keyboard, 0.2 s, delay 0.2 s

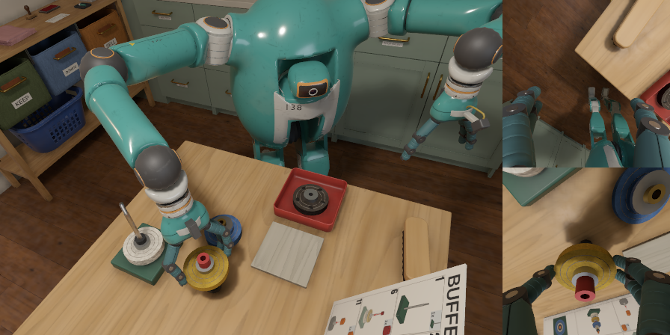R -141 597 338, 16 97 -19, 77 -1 64, 81, tips 0 -52 146, 12 45 146, -12 48 146. L 380 539 569, 0 100 -1, -98 0 -22, 126, tips 0 75 145, 12 -74 147, -12 -74 147. Base. Camera 690, -6 71 71, 100 8 0

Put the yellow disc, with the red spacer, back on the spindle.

R> a13 r45 w7 e2 x15
